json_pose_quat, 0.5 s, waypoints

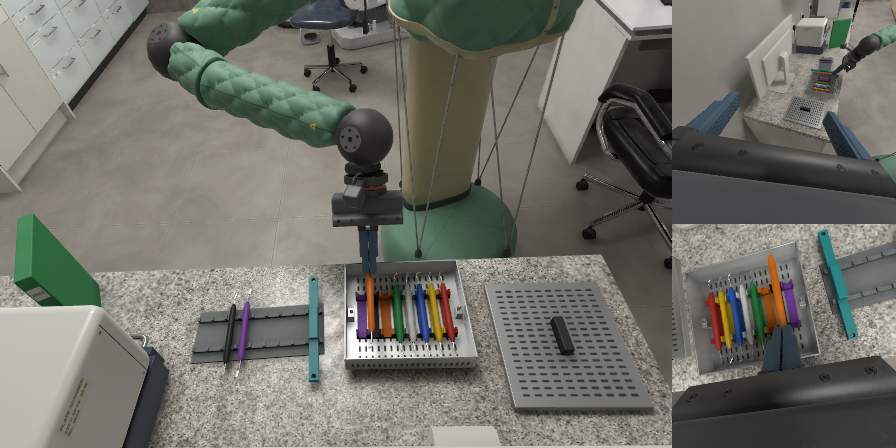R 566 -519 77, 53 -17 -83, -30 -95 1, 0. L 810 67 444, 10 -92 -37, -95 2 -31, 110. Base. Camera 955 -644 643, -65 13 -75, 28 96 -8
{"right": {"position": [0.566, -0.519, 0.077], "rotation": [0.047, 0.945, -0.144, 0.290], "gripper": 0.000}, "left": {"position": [0.810, 0.067, 0.444], "rotation": [0.298, 0.514, -0.649, 0.475], "gripper": 0.110}, "base": [0.000, 0.000, 0.000]}

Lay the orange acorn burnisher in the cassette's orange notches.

{"right": {"position": [0.571, -0.494, 0.069], "rotation": [0.045, 0.946, -0.143, 0.289]}, "left": {"position": [0.809, 0.067, 0.444], "rotation": [0.297, 0.515, -0.650, 0.473]}, "base": [0.000, 0.000, 0.001]}
